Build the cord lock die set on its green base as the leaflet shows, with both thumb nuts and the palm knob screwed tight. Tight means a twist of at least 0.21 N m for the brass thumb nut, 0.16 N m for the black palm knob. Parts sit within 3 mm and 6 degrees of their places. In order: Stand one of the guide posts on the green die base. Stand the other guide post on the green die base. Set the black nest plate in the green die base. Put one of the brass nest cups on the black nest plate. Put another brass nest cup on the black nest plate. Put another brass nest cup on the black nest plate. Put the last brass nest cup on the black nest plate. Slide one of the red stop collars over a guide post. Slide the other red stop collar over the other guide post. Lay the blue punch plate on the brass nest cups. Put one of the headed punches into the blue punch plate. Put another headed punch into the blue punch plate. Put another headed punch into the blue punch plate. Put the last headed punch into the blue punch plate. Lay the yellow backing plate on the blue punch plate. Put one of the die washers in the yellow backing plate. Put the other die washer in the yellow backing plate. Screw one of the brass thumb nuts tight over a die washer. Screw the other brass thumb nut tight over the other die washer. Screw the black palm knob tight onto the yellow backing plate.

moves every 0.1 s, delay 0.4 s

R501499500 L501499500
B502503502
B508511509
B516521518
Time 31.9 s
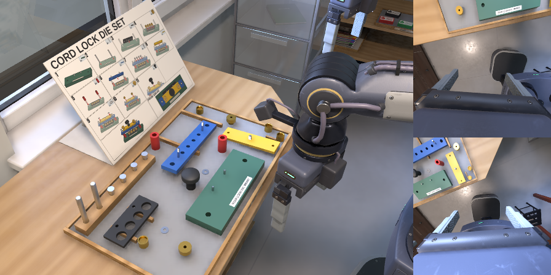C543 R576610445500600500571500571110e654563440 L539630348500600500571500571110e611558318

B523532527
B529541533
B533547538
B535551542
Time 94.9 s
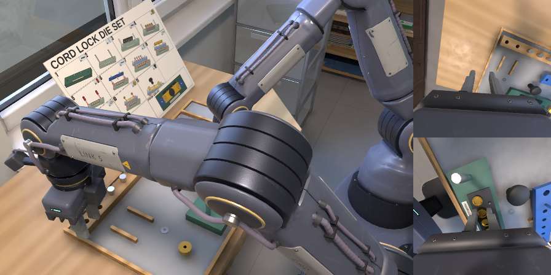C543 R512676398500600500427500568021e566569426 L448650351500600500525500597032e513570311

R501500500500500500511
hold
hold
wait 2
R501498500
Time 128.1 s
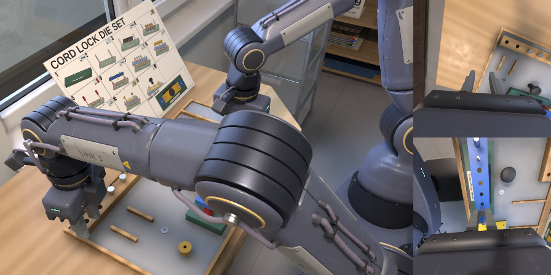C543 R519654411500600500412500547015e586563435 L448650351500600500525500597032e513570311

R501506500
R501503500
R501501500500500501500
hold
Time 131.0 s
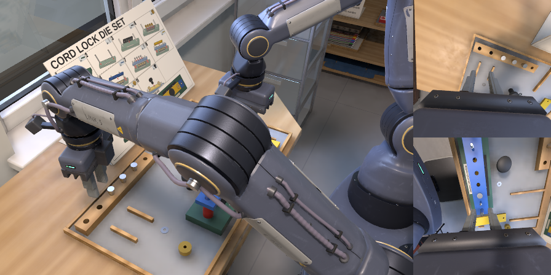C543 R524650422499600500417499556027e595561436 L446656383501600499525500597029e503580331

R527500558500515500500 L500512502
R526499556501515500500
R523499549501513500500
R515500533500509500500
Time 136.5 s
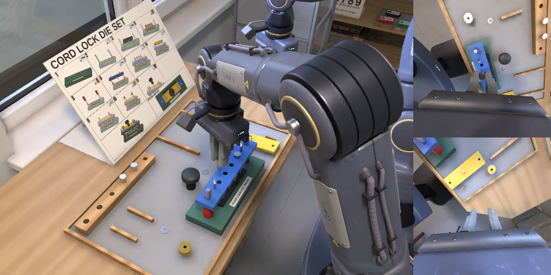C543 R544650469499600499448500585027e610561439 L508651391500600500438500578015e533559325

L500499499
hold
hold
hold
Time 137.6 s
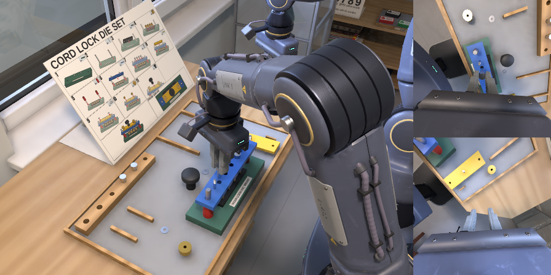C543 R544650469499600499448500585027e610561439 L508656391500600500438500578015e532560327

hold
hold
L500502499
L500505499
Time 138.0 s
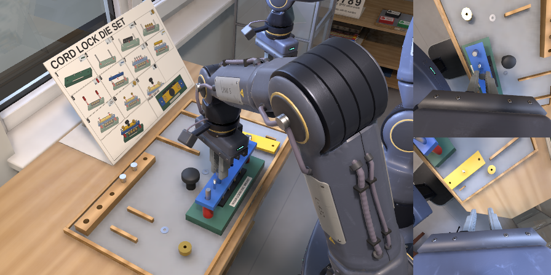C543 R544650469499600499448500585027e610561439 L508659391500600500438500578015e531560328

L501510499
L501513499
L501511499
L500507499500500500515
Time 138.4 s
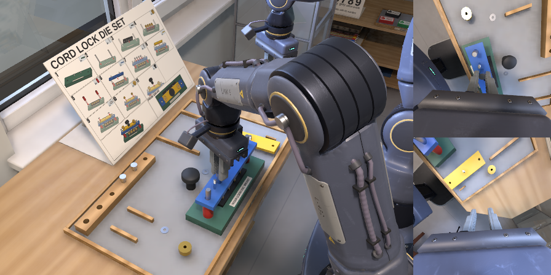C543 R544650469499600499448500585027e610561439 L508660391500600500438500578015e531561328

L500503499500500500511
hold
hold
hold
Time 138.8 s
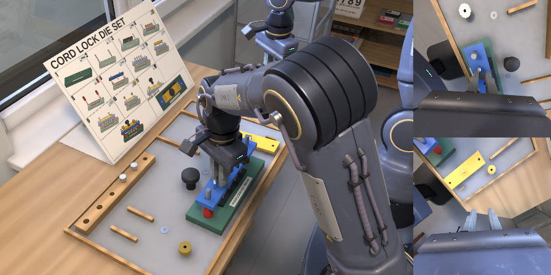C543 R544650469499600499448500585027e610561439 L508665391500600500438500578015e530561330

hold
hold
hold
L501493499
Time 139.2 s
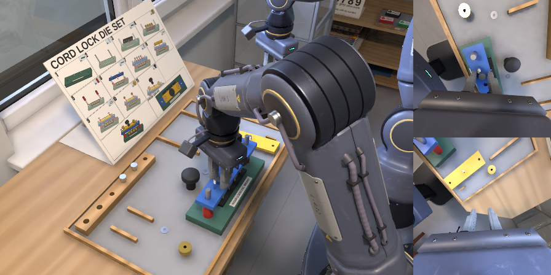C543 R544650469499600499448500585027e610561439 L508665391500600500438500578026e530562331

L501485499
L501477500
L500474500500500500504
L495481502
L487492505
R500500500 L472498512
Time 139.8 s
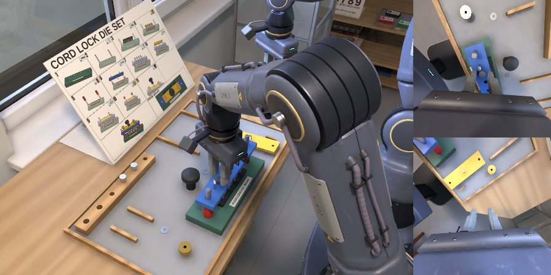C543 R544650469499600499448500585027e610561439 L508659391500600500438500578026e531560328

L459499518
L449500522
L445501523
L443502524
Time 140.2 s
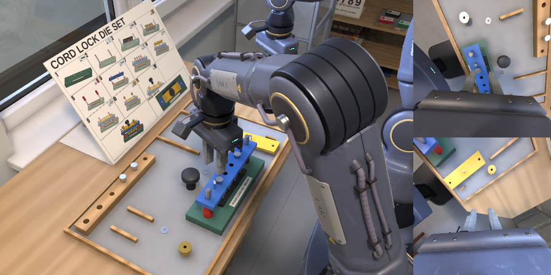C543 R544650469499600499448500585027e610561439 L502654394500600500438500578030e530561329

L445506524
L446515524
L452525521
L464531516
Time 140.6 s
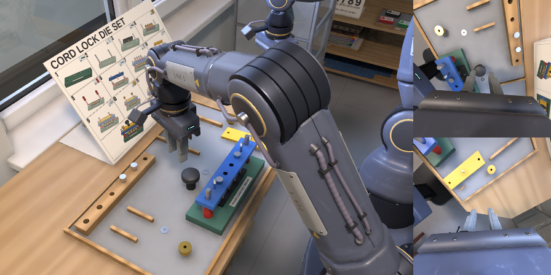C543 R544650470499600499448500585027e610561439 L479655404500600499438501578030e519570342

L479530509
L491521504
L497510501
L501504499
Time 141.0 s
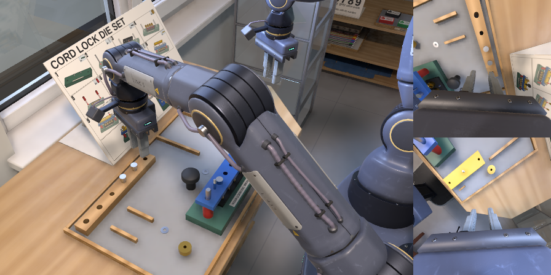C543 R544650470499600499448500585027e610561439 L459664413501600499438501578030e508587355

L501501499
hold
hold
L501502499
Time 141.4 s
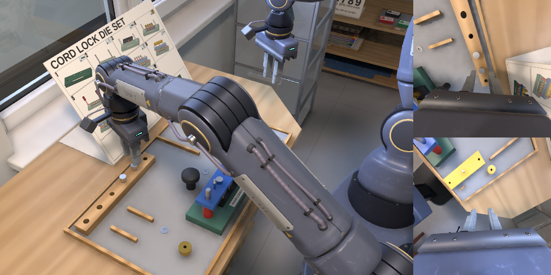C543 R544650469499600499448500585027e610561439 L457671414500600500438500578030e506591357

L501505499
L500511499
L500515499
L501513499
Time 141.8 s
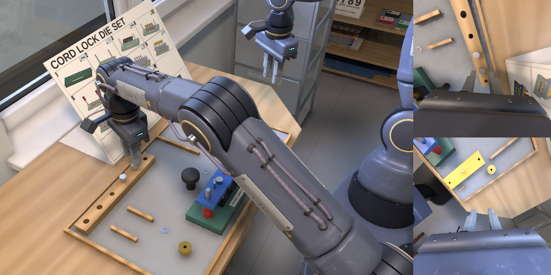C543 R544650470499600499448500585027e610561439 L457671414500600500438500578030e506591357

L501508499
hold
hold
L500499499500500500471
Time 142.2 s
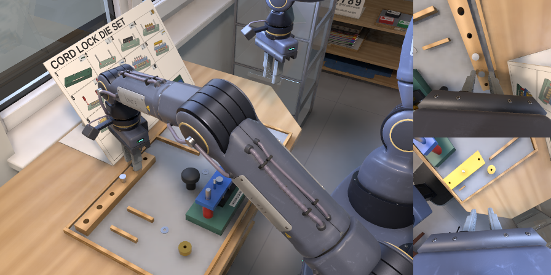C543 R544650470499600499448500585027e610561439 L456676415500600500438500578030e505593358

hold
hold
hold
hold
hold
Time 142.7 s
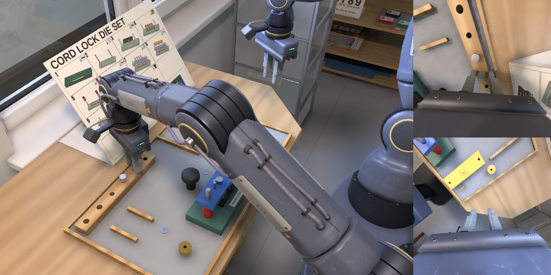C543 R544650470499600499448500585027e610561439 L456677414500600500438500578030e504593358

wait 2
L501494499
L501486499
L501468499e502492493
L502453499
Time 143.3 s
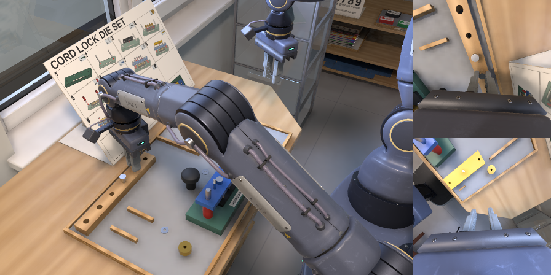C543 R544650470499600499448500585027e610561439 L456677414500600500438500578015e504593358

L508443498
L517445496
L534460493
L550477490
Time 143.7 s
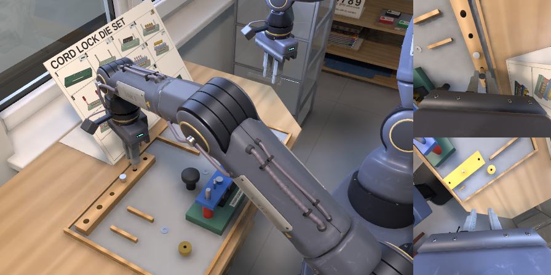C543 R544650470499600499448500585027e610561439 L457665414500600500438500578015e506589355

L559491489
L562497488
L563499488
L563499488
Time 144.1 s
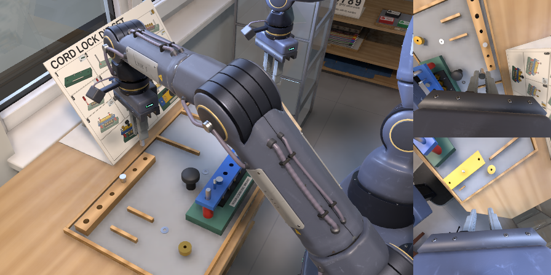C543 R544650470499600499448500585027e610561439 L470648412499600500438500578015e515576349

L561499488500501499500
L556500489
L541505492
L526510495
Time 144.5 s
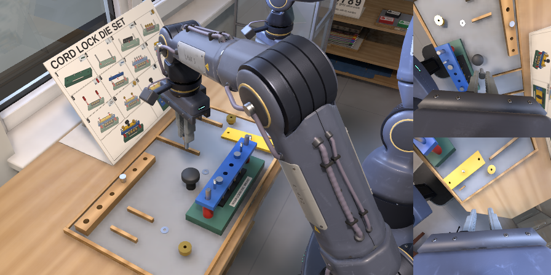C543 R544650470499600499448500585027e610561439 L496648407499600500438500578015e527565339

L512511497
L504509498
L501505499
hold
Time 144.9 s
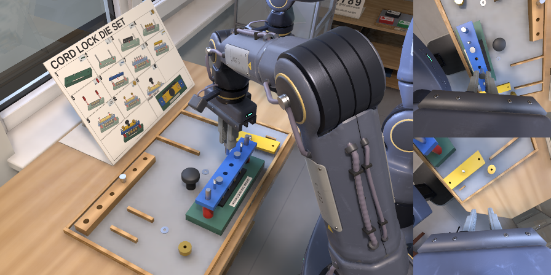C543 R544650470499600499448500585027e610561439 L514650404500600500438500579015e534561335

hold
hold
L500504499
L499509500
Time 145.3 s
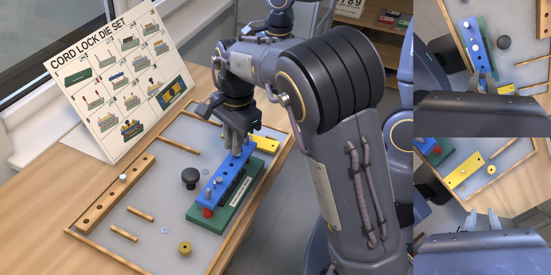C543 R544650470499600499448500585027e610561439 L515653404500600500438500579015e534561336

L499511500500499500500
L500509500
L501507499
L500506499
L500503499
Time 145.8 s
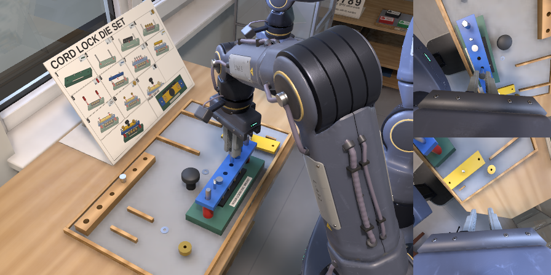C543 R544650470499600499448500585027e610561439 L515656404500600500438500578015e533562337

hold
hold
L501502499
L500505499
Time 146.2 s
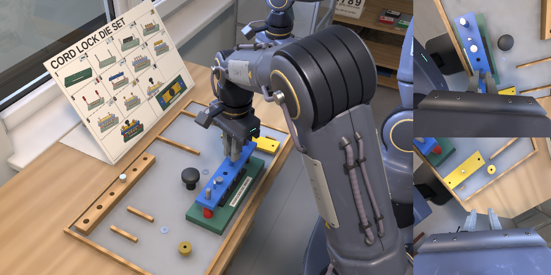C543 R544650470499600499448500585027e610561439 L515659404500600500438500578015e533562338

L500510499
L500513499
L500511499
L500506499501500501514
L500503499501500501511
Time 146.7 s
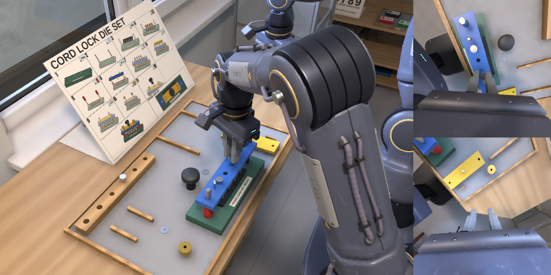C543 R544650470499600499448500585027e610561439 L515660404500600500438500578015e532563339

hold
hold
hold
hold
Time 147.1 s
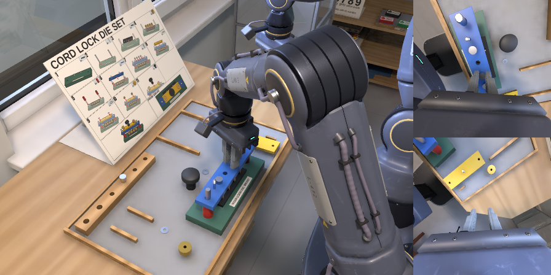C543 R544650470499600499448500585027e610561439 L515664404500600500438500578017e532563341

hold
hold
hold
L501493499
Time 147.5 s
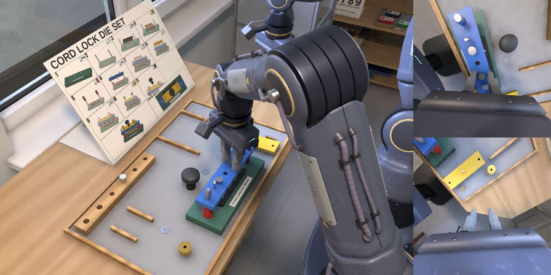C543 R544650470499600499448500585027e610561439 L515665404500600500438499578026e532563341

L500487499500500500504e498499494
L498486499
L493489499
L480494499
L464498499
L451500499
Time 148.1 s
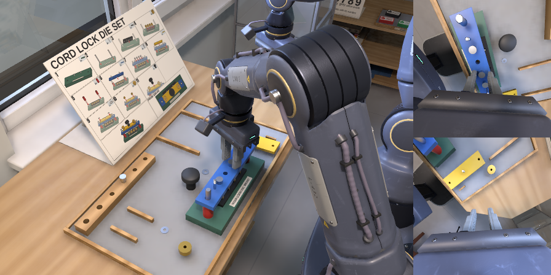C543 R544650470499600499448500585027e610561439 L515662404500600500438500578026e531563339

L443499499
L440499499
L438499499
L440500500
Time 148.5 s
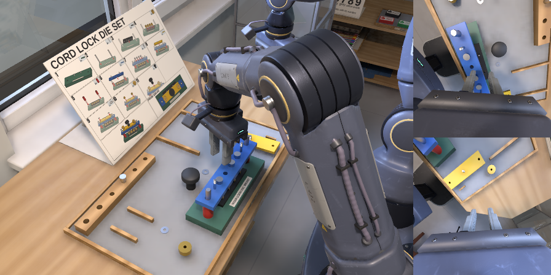C543 R544650470499600499448500585027e610561439 L504660404500600500438500578030e526565339

L439501499
L443507499
L448513499
L463521500
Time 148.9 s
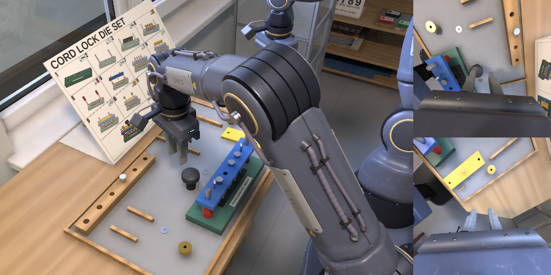C543 R544650470499600499448500585027e610561439 L478659405500600500438500578030e516573344

L478524500
L491519500
L498511499
L501504499
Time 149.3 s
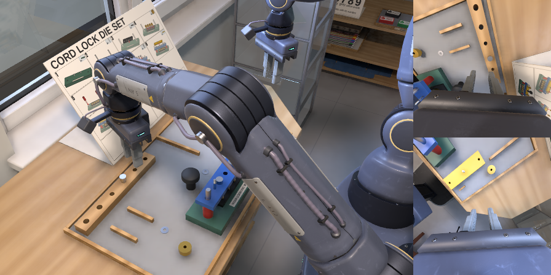C543 R544650470499600499448500585027e610561439 L455663404500600500438500578030e505586349

hold
hold
L501499500
hold
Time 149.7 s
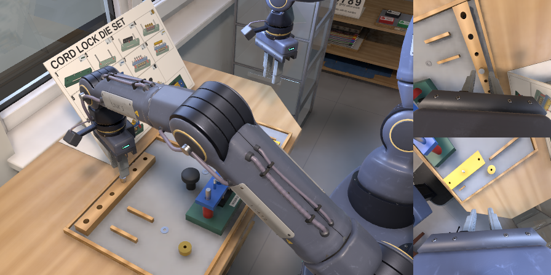C543 R544650469499600499448500585027e610561439 L451671404500600500438500578030e503589350

L501502500
L502505500
L502511499
L501514499
L500513499
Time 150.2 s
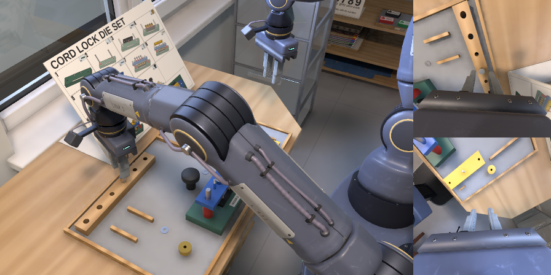C543 R544650469499600499448500585027e610561439 L451671405500600500438500578030e503589351

L501508499
L501504499
hold
hold
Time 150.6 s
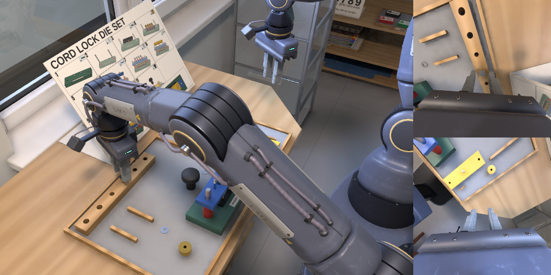C543 R544650469499600499448500585027e610561439 L451676405500600500438500578030e502590351

L500499499500500500471
hold
hold
L501499499
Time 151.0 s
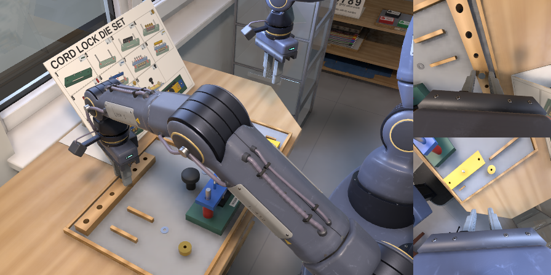C543 R544650469499600499448500585027e610561439 L451677405500600500438500578030e502591351

hold
hold
hold
hold
L500493499
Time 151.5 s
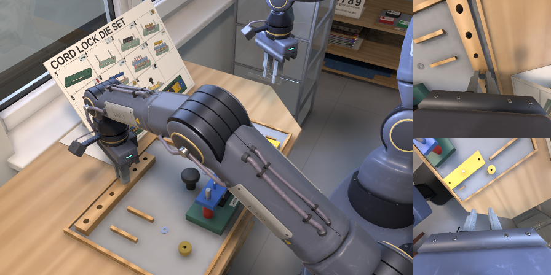C543 R544650469499600499448500585027e610561439 L451677405500600500438500578015e502591351

L501485499
L501467499
L502452499
L509443499
L519447497e514479489
L536461495e520472483
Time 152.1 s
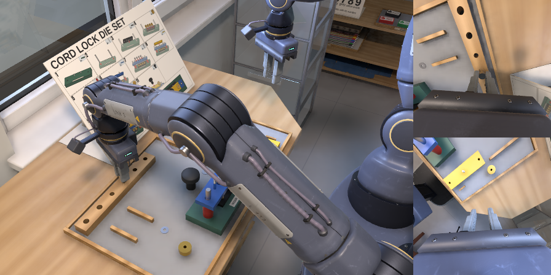C543 R544650469499600499448500585027e610561439 L451673405500600500438500578015e503589351

L551479493
L561491492
L565497491
L565499492
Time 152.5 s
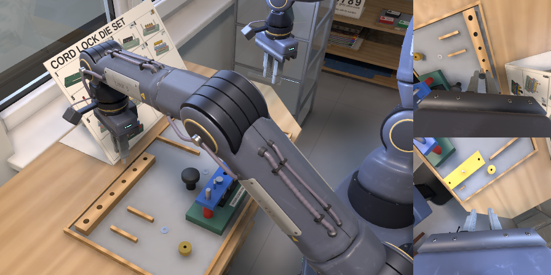C543 R544650470499600499448500585027e610561439 L456651404499600500438499578015e510579345

L566499492
L563499492
L558501492
L544505494
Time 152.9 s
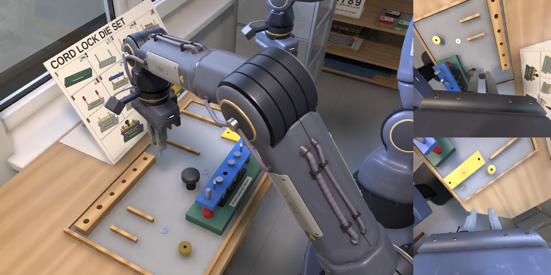C543 R544650469499600499448500585027e610561439 L482648401499600500438499578015e523566336

L527509496
L512511498
L504510499
L501505499
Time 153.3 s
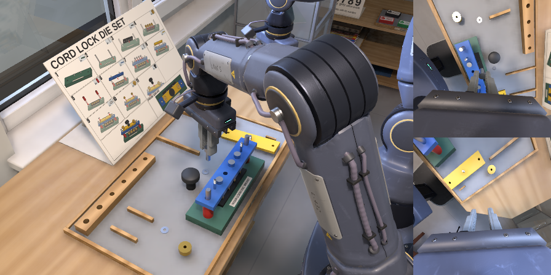C543 R544650469499600499448500585027e610561439 L507649398499600500438499578015e533560330

hold
hold
hold
L499504499
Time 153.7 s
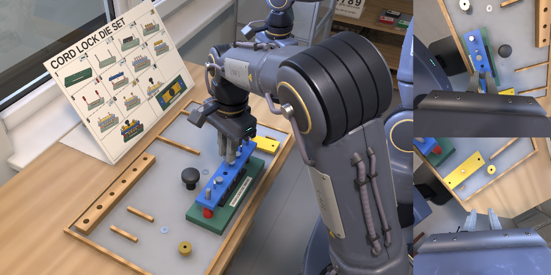C543 R544650470499600499448500585027e610561439 L512653398500600500438500578015e533560330

L499508499500501500500
L499510499
L500509499
L500508499
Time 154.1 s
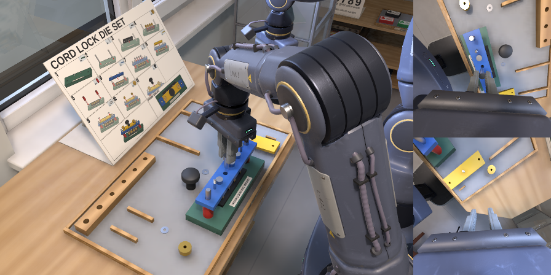C543 R544650469499600499448500585027e610561439 L512654398500600500438500578015e533560331

L501506499
L501503499
hold
hold
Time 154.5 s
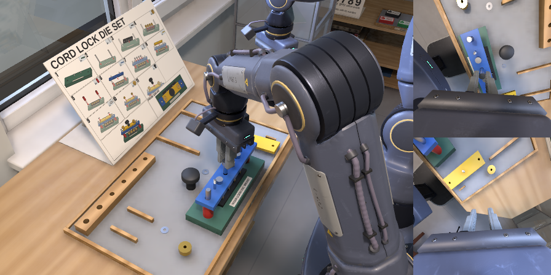C543 R544650470499600499448500585027e610561439 L511658398500600500438500579015e532561332

L500502499
L500505499
L500510499
L500513499
L500511499
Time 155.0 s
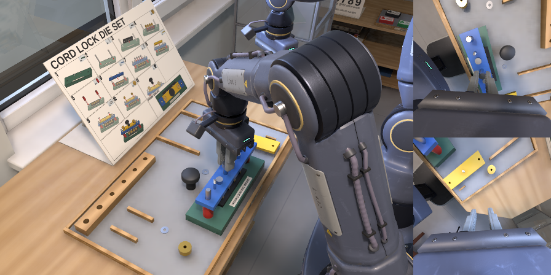C543 R544650470499600499448500585027e610561439 L512659398500600500438500579015e532561333

L500506499500500500514
L500503499500500500511
hold
hold
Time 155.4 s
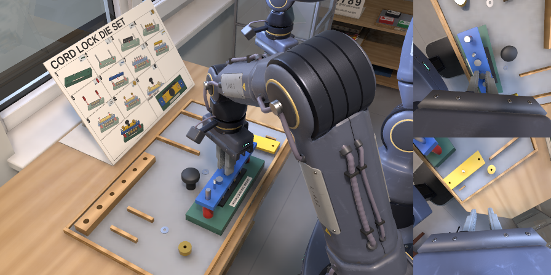C543 R544650470499600499448500585027e610561439 L511664398500600500438500579015e531562335

L501499499
hold
hold
hold
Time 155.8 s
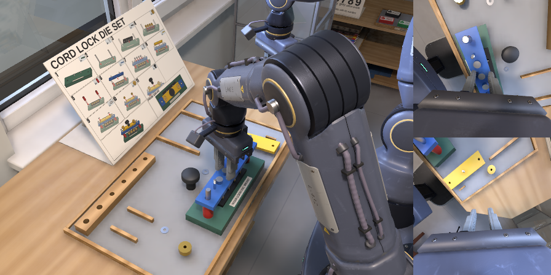C543 R544650470499600499448500585027e610561439 L511665398500600500438500579026e530562336

hold
R499499496500504500531 L500492499
R497499492500509499500 L500483499
R491502482500520498500 L497470496
R485506473500531498500 L492463490
R481514465500540497500 L480469477500502500500
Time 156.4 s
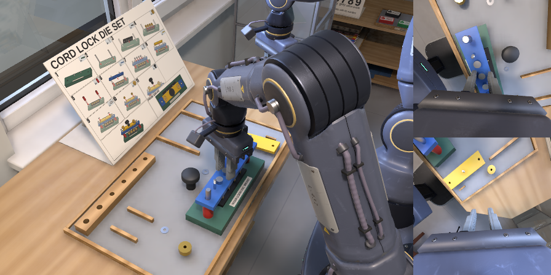C543 R544650469499600499450500586027e610561439 L511664398500600500438500579026e531562335

R479524462500544497500 L468483463500503500500
R479534463500543497500 L458495454500503500500
R481539467500540497500 L455499451500503500500
R488535477500528498500 L455500451500503500500
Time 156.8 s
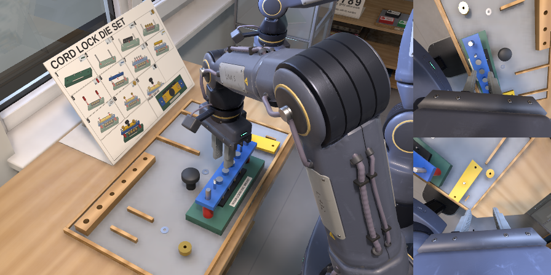C543 R539653459502600499489502599058e605561439 L507651394500600500439500579026e533560327

R493529486500517499500 L455499450500503500500
R497519493500508500500 L454499449500503500500
R499509497 L455500451499504501500
L457499453499504501500
